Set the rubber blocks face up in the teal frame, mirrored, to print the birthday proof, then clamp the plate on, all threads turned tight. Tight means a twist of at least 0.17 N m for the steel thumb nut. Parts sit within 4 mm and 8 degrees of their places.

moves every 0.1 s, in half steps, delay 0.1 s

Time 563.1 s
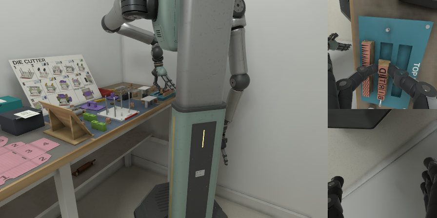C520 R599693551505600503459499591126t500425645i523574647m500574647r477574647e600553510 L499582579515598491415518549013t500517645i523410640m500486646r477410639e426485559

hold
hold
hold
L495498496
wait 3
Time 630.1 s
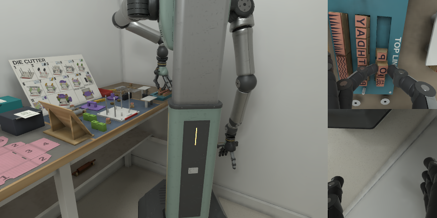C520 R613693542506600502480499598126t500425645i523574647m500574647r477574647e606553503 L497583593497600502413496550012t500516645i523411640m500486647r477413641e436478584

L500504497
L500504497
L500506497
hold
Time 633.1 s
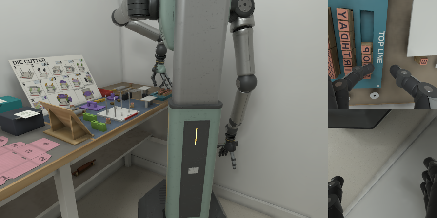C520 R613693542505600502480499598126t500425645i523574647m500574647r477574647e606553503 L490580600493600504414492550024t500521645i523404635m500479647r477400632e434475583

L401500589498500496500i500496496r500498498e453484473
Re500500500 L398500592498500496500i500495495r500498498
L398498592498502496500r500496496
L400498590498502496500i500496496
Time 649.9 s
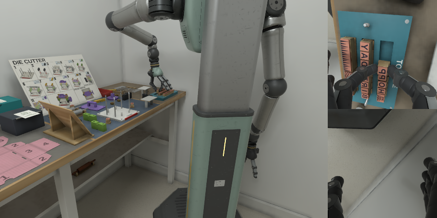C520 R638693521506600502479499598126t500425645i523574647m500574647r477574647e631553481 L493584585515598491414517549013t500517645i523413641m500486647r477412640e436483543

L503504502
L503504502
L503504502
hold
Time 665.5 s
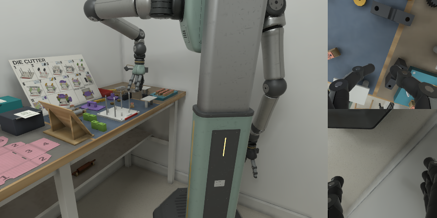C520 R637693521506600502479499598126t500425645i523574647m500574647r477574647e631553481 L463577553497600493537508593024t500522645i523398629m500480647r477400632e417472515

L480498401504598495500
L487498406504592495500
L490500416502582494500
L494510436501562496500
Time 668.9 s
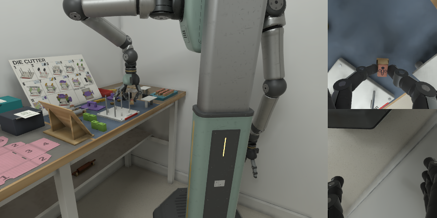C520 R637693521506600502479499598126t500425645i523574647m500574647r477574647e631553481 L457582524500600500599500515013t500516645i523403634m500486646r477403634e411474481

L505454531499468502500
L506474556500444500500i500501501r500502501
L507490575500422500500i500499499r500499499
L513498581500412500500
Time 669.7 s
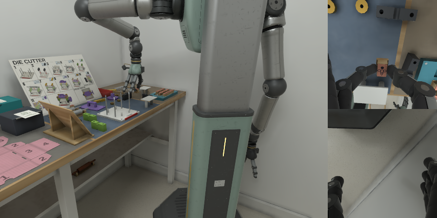C520 R637692521506600502479499598126t500425645i523574647m500574647r477574647e631553481 L462574551500600500540500592013t500515645i523410639m500485647r477410639e413473503

L546500566503406500500
L553498563503406500500
L559498558500406500500
L566498553500406500500
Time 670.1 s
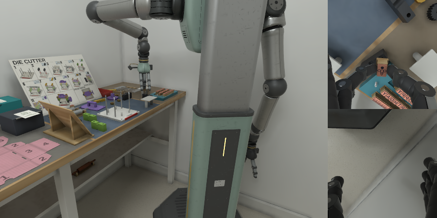C520 R637692521506600502479499598126t500425645i523574647m500574647r477574647e631553481 L473574566500600500471500596013t500515645i523410639m500485647r477410639e419474521

L570498551503410500500e549502575
L562502540503422500500e546492566
L549508531500438500500e538500550
L528524516500462500500e528512533
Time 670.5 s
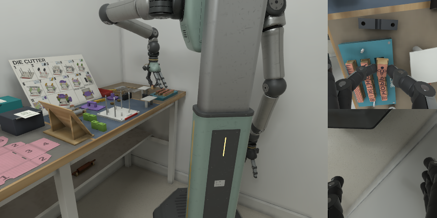C520 R638693521506600502479499598126t500425645i523574647m500574647r477574647e631552482 L486575576500600500420500561013t500515645i523410639m500485647r477410639e429475537

L514536505501482498500
L503532500
L500520497
L501510498
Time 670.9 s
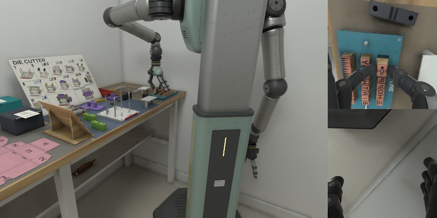C520 R638693521506600502479499598126t500425645i523574647m500574647r477574647e631553480 L489581577500600500413500550013t500515645i523410639m500485647r477410639e433478541

hold
hold
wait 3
L498498499
L498498496499498502500
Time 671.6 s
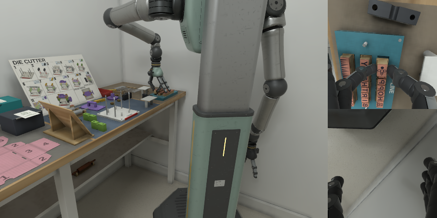C520 R638693521506600502479499598126t500425645i523574647m500574647r477574647e631553480 L489582577500600500413500550013t500515645i523410639m500485647r477410639e434479541

hold
L501498498500500500500
hold
hold
L496504502494500491500
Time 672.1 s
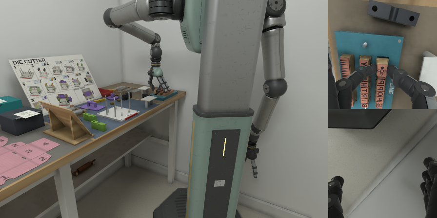C520 R638693521506600502479499598126t500425645i523574647m500574647r477574647e631553480 L489582577500600500413500549013t500515645i523410639m500485647r477410639e434479542

L495506506490500483500
L495506504492500487500
L497506500
L501506498
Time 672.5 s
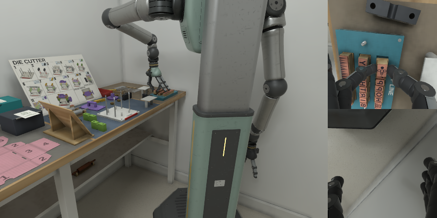C520 R637693521506600502479499598126t500425645i523574647m500574647r477574647e631553480 L488583578508600495413510549013t500515645i523410639m500485647r477410639e432479540

L502506497
L501506498
L500504500
L501502498
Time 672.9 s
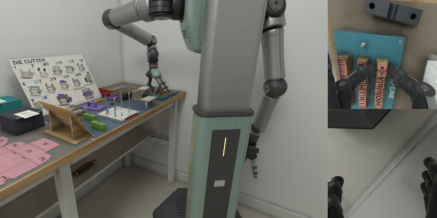C520 R638693521506600502479499598126t500425645i523574647m500574647r477574647e631553480 L488585578508600495414510549013t500515645i523410639m500485647r477410639e432480540

L501502498
hold
hold
hold
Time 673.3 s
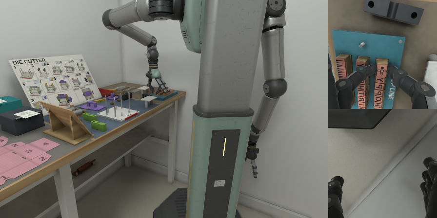C520 R638693521506600502479499598126t500425645i523574647m500574647r477574647e631553480 L488586578508600495414510549013t500515645i523410639m500485647r477410639e432481540

Lt500498499i500498499m500505499r500498499
Lt500499500i500499500m500501500r500499500
L498498499t500501500m500499500
Lt500501500
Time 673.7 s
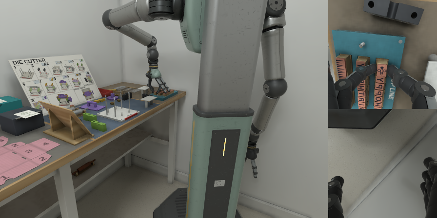C520 R638693521506600502479499598126t500425645i523574647m500574647r477574647e631553480 L488586578508600495414510549014t500516645i523409639m500484647r477409639e432481540

Lt500502500m500499500
hold
Lt500503500m500497500
hold
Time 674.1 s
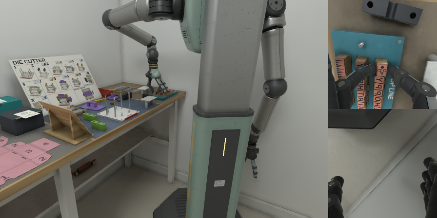C520 R638693521506600502479499598126t500425645i523574647m500574647r477574647e631553480 L488586579508600495414510549017t500518645i523410640m500483647r477411640e432481540

Li500497498m500498500r500497498
Li500494495r500493495
L501494498i500495496m500501499r500495496
L501486498i500495496r500494496
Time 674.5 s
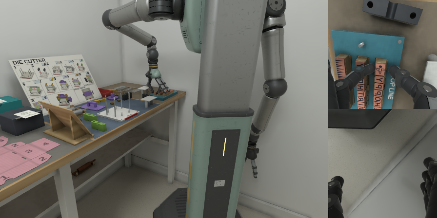C520 R638693521506600502479499598126t500425645i523574647m500574647r477574647e631553480 L488586579508600495414510549021t500520645i523408638m500481647r477407637e432481540

L500470500r500494495
L497450500500498500500i500489491r500493494
L488448506500490500500t500503500m500497500r500496496
L474466518502478501500t500507500m500493500
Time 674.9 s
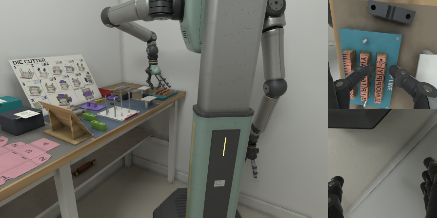C520 R638693521506600502479499598126t500425645i523574647m500574647r477574647e631553480 L488578579509600495413510548020t500520645i523405636m500482646r477403634e431478539

L454484536502462501500t500510500i500493494m500491500r500496496
L438494551500446503500i500496496r500498498
L426498560501438506500e500494500
L422500562501434506500i500499499m500498500
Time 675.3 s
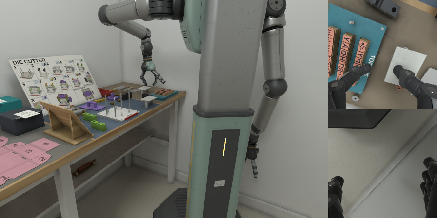C520 R638693521506600502479499598126t500425645i523574647m500574647r477574647e631553480 L477575588508600498402508518037t500528645i523398630m500474647r477404635e429476536

L420498566501432506500r500496497
L422500562499434504500
L421498564499434504500
L421498564499434504500r500496496
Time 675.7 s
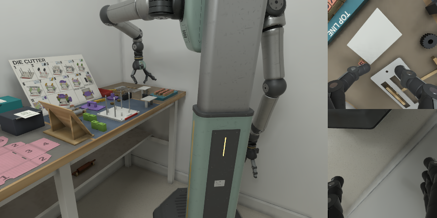C520 R637693521506600502479499598126t500425645i523574647m500574647r477574647e631553481 L461575601505600501404505474039t500530645i523397629m500472647r477403634e430476538

L424498563498434506500r500496496
L424500563498434506500
L430502558498438506500r500497498e562500558
L440504548498448503500e574504559
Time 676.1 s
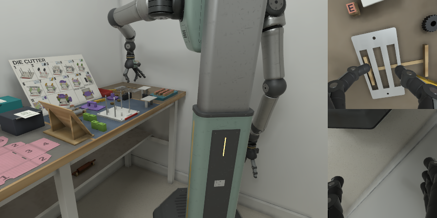C520 R637693521506600502479499598126t500425645i523574647m500574647r477574647e631553481 L442575617502600500432502427040t500530645i523397629m500472647r477401633e438478546

L457508535500464503500r500496496
L478526516500480503500
L490532503r500498498
L497524500
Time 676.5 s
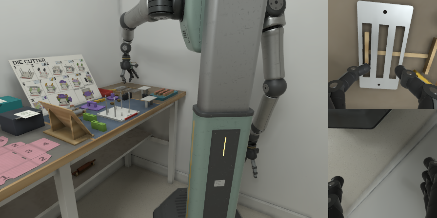C520 R638693521506600502479499598126t500425645i523574647m500574647r477574647e631553481 L434579624500600500451500413040t500530645i523397629m500472647r477398629e452481556

L500512497
hold
hold
hold
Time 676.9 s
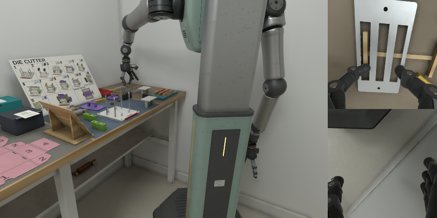C520 R638693521506600502479499598126t500425645i523574647m500574647r477574647e631553481 L434582624500600500451500413040t500530645i523397629m500472647r477397629e455484557

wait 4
Lt500502501i500501501m500497501r500502502
Lt500513503i500508506m500486503r500508506
Lt500526504i500518512m500473503r500518513
Lt500537501i500522514m500460500r500524515
Lt500534498i500522512m500469498r500522512
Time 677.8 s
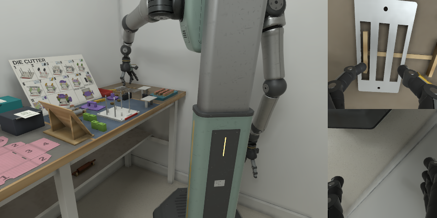C520 R638693521506600502479499598126t500425645i523574647m500574647r477574647e631553481 L434582624500600500451500413060t500539648i523404635m500461649r477404634e455484557

Lt500524496m500481497
Lt500514497m500490497r500507503
Lt500509497
hold
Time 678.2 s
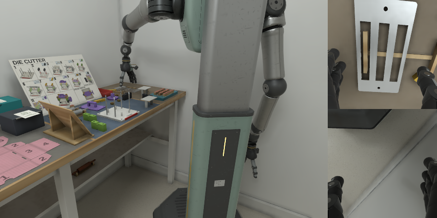C520 R637693521506600502479499598126t500425645i523574647m500574647r477574647e631553481 L434582624500600500451500413123t500571647i523425646m500430648r477425646e455484557

Lt500503499
L502500497t500498499i500504500m500504500r500504500
L501502498t500493500i500508500m500508500r500508500
L500508500t500490500i500510500m500505500r500510500
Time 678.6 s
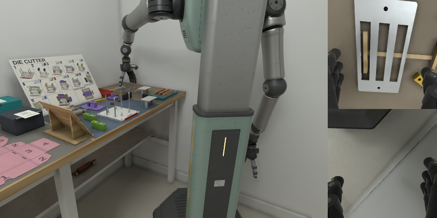C520 R637693521506600502479499598126t500425645i523574647m500574647r477574647e631553481 L434582624500600500451500413126t500575645i523427647m500427647r477427647e455484557

L500514503t500496500i500505500m500504500r500505500
L502520501t500497500i500504500m500504500r500504500
L501524498500500500500
L501524498t500498500
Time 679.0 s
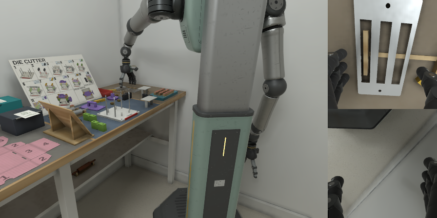C520 R638693521506600502479499598126t500425645i523574647m500574647r477574647e631553481 L434585625500600500450500413115t500568645i523436647m500434647r477435647e462488560

L501522498t500499500m500501500
L501516496t500497500i500503500m500501500r500503500
L501510496t500499500i500499500m500499500r500500499
L501504496t500498500i500501500m500501500r500501500
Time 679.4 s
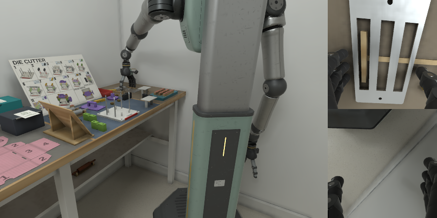C520 R638693521506600502479499598126t500425645i523574647m500574647r477574647e631553481 L434590626500600500450500413110t500566646i523438647m500437647r477438647e466493561

L501500496t500500499i500499500m500499500r500498500
hold
Li500499500r500499500
hold
hold
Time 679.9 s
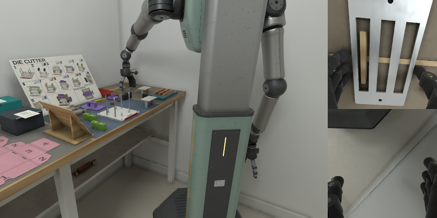C520 R638693521506600502479499598126t500425645i523574647m500574647r477574647e631553481 L433591626500600500450501413109t500564645i523438647m500437647r477437646e466493560

hold
L502500494
hold
Lm500499499
Lt500496500i500503500m500503500r500504500
Lt500494500i500507500m500506500r500507500
Lt500495500i500510500r500506500
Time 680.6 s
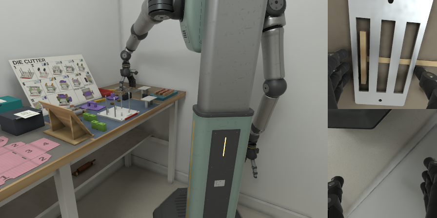C520 R638693521506600502479499598126t500425645i523574647m500574647r477574647e631553481 L433591626500600501450501413108t500563645i523438647m500438646r477438646e466493560

Li500505500m500506500r500506500
L500498493t500503500i500506500m500506500r500506500
Lm500506500r500506500
Lt500499501i500502501m500502501r500502501
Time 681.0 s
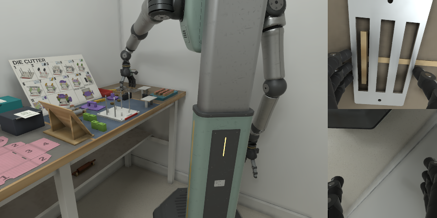C520 R638693521506600502479499598126t500425645i523574647m500574647r477574647e631553481 L433591626500600501450501413100t500561645i523444646m500443646r477444646e466493560

L502500494t500492501i500505501m500504501r500505501
Lt500490501i500505501m500504501r500505501
Lt500493500
hold
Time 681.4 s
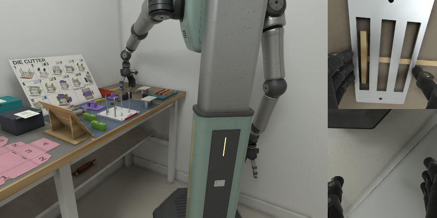C520 R638693521506600502479499598126t500425645i523574647m500574647r477574647e631553481 L433590626500600501450501413096t500559645i523445647m500445647r477446647e466493561

Li500505500m500504500
Lt500495501
L501498496500500500500t500494501i500505500m500505500r500505500
L502498494
hold
L502496494
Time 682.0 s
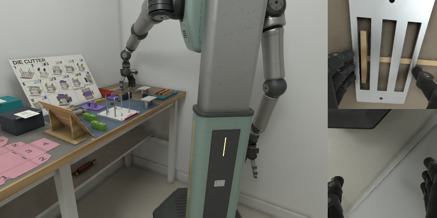C520 R638693521506600502479499598126t500425645i523574647m500574647r477574647e631553481 L433590626500600501450501413094t500559645i523447647m500447646r477447646e466493561

L502494494
L504492495t500492500i500505500m500504500r500504500
L502492497500500500500t500494500
Lt500495500i500502500m500502500r500501500
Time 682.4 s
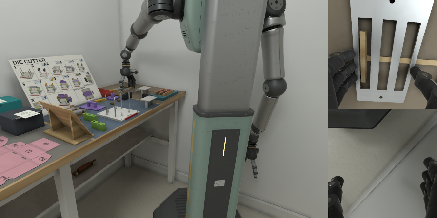C520 R638693521506600502479499598126t500425645i523574647m500574647r477574647e631553481 L433590625500600500450500413088t500555645i523449647m500449647r477450646e465492561

Lt500495500
Lt500502500i500496500m500497500r500496500
hold
Lm500497500
